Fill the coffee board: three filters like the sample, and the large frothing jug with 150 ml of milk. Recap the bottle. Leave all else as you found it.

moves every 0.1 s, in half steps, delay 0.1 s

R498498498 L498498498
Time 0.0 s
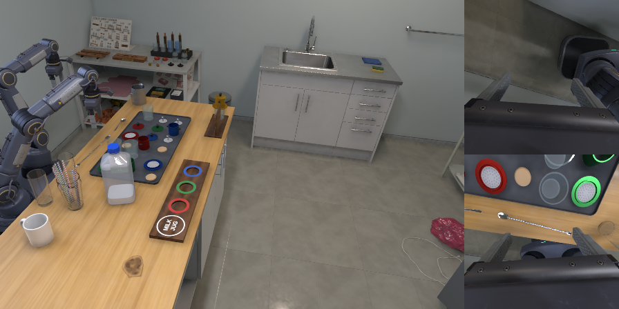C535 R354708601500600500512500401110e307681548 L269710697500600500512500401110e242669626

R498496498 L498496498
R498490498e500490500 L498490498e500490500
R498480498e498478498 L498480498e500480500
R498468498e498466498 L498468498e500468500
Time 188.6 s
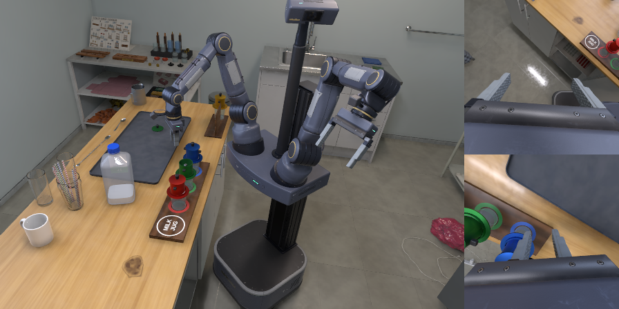C535 R448716578500600500456500590036e495613621 L583637450453583470446500584110e603608543

R458524602
R458524602
R458524602
R458522600
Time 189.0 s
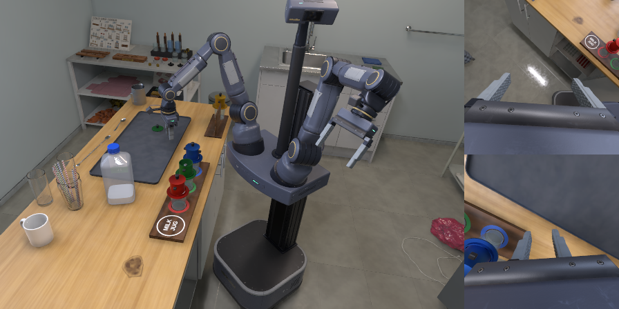C535 R439721599500600500456501590036e494614626 L583637450453583470446500584110e603608543

R458522600500502502500
R458524602
R458524600
R456524601
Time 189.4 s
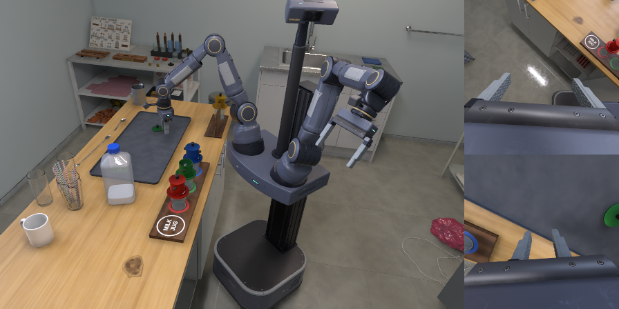C535 R430726619500600499456501590036e490616628 L583637450453583470447500584110e603608543

R456522601
R458522600
R458522600
R460524598
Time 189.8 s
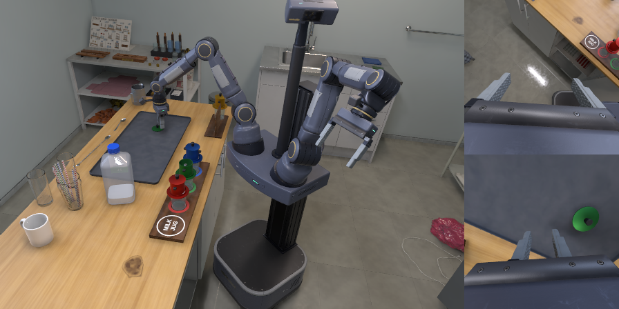C535 R421731640500600499456501590036e482622631 L583637450453583470447500584110e603608543

R460522596502502500500
R463520592
R471516571
R482510546
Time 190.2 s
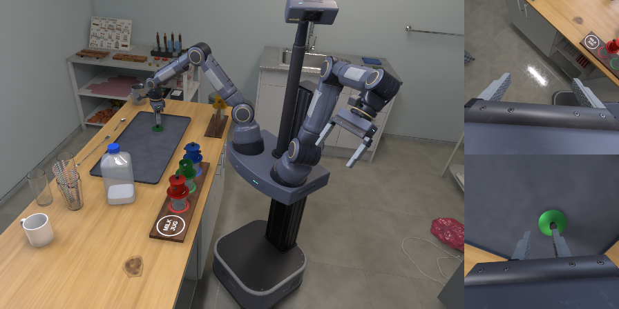C535 R413736660500600500457500590036e473630636 L583637450453583470447500584110e603608543

R491504521
hold
hold
hold
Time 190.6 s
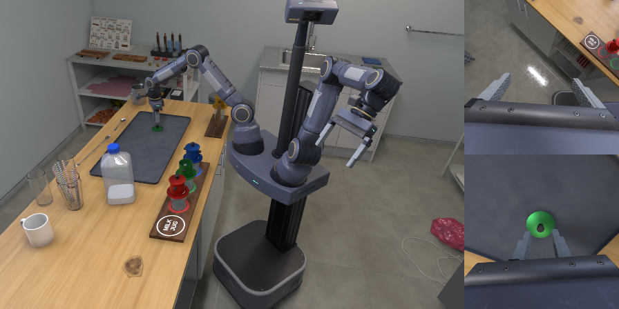C535 R411737664500600500457500590036e470634639 L583637450453583470446501584110e603608543

hold
hold
R502496496
hold
hold
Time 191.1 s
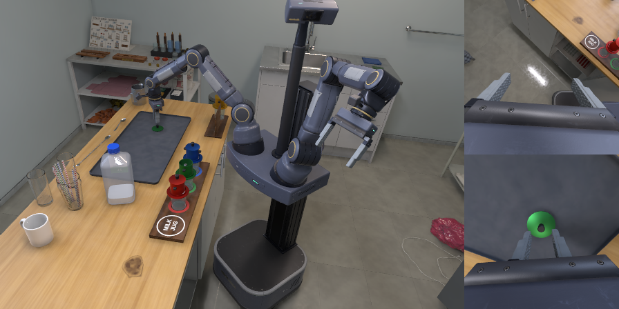C535 R411737663500600500457500590036e470634638 L583637450453583470446501584110e603608543

hold
R502510500
R504522500
R504534500
R502538500
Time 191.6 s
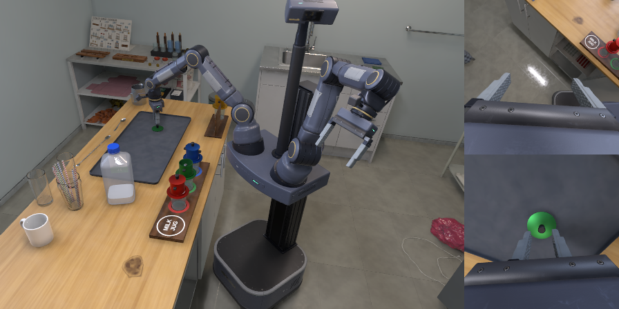C535 R411739663500600500457500590036e469634639 L583637450453583470446501584110e603608543

R502534500
R502524500
R502512500
hold
